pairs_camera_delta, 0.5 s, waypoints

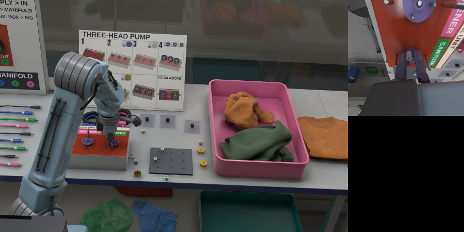R -216 83 1646, -5 79 61, -25 -60 76, 16. Camera 1177, 5 -79 -61

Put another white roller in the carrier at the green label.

position x=+22 y=-62 z=-10 rotation rx=-0.7 ry=+11.7 rz=+9.0 grip=+3
